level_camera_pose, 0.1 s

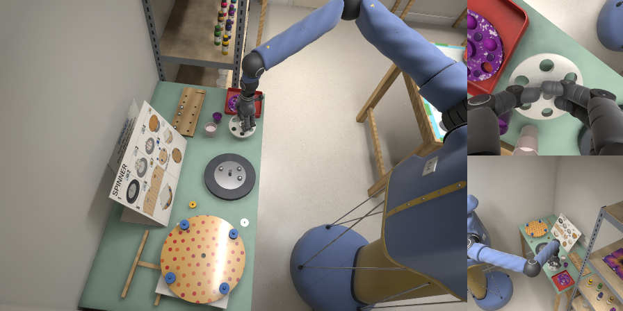R 112 1053 826, 0 100 1, 40 0 -91, 11, tips 0 -19 158, 15 3 153, -15 26 163. Base. Camera 1114, 5 85 52, 100 -6 0
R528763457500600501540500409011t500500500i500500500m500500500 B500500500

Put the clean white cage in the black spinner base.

R527760452499600500534500406001t500519489i500496498m500470483
